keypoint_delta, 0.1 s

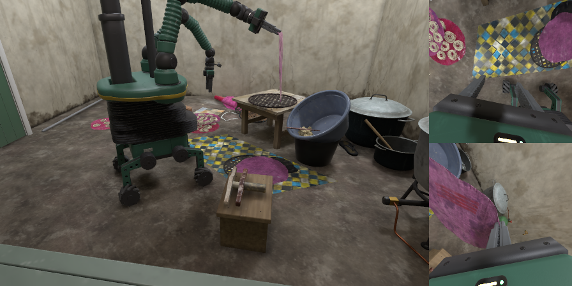R 317 69 1433, 79 42 -45, 37 -91 -20, 2. L -52 480 1951, -7 100 -2, 24 0 -97, 79. Base. Camera 972, -1 43 90, 100 2 0

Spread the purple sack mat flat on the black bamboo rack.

R500501500502496500499504502 L500500500500500500500500500 B509548518
